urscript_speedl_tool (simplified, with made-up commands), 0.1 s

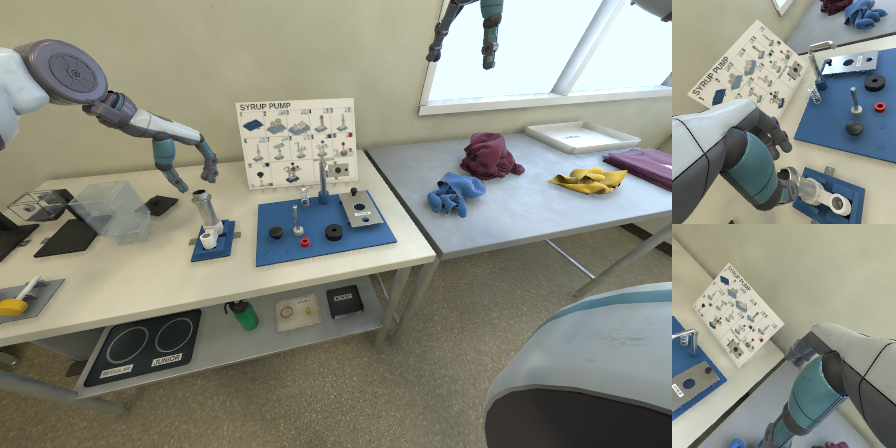R 279 66 631, 0 100 0, -54 0 84, 119, tips 21 -14 152, 30 130 154, 6 130 155. L -346 294 478, -3 100 -6, -52 -6 -85, 44, tips 21 -26 153, 35 -90 155, 9 -90 154. Base. Camera 478, 0 68 73, 100 0 0

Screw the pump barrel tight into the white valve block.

right: speedl(in_tool([0.000, 0.000, 0.000, 0.00, 0.00, 0.00]), a=5)
right: rq_move(0)
right: set_thumb([0.000, 0.000, 0.000])
right: set_index([0.000, 0.000, 0.000])
right: set_middle([0.000, 0.000, 0.000])
left: speedl(in_tool([-0.049, -0.023, 0.014, -0.15, 0.07, -1.21]), a=5)
left: rq_move(161)
left: set_thumb([0.000, 0.000, 0.000])
left: set_index([0.000, 0.000, 0.000])
left: set_middle([0.000, 0.000, 0.000])
set_base([0.000, 0.000, 0.00])
